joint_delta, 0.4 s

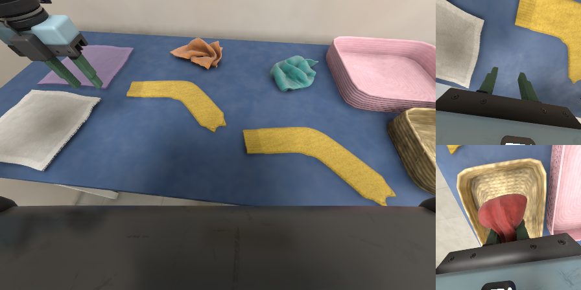R joints 135 90 -78 90 -90 113 -86, 393 -615 153, 0 0 -100, 100 -7 0, 24. L joints 148 56 -101 100 105 -96 44, 517 321 142, 0 0 -100, 0 -100 0, 44. Torso joints 294. Base. Head 0 61. Camera 214 0 376, 48 0 -88, 0 -100 0

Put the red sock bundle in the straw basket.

R480499518360441488361499 B500500500
